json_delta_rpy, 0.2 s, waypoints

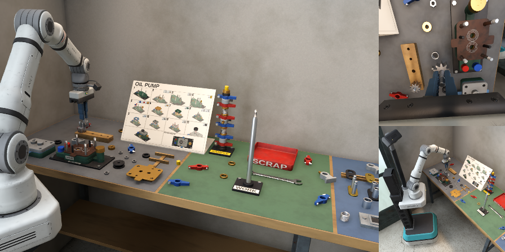R 474 410 955, -1 0 -100, -87 -49 1, 11. Base. Camera -112 -967 1459, 62 70 -35, 76 -65 3

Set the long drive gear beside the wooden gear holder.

{"arm": {"position": {"x": 34.2, "y": 39.2, "z": -14.1}, "rotation": {"roll": 0.3, "pitch": -0.3, "yaw": 0.0}, "grip": 0.00}}
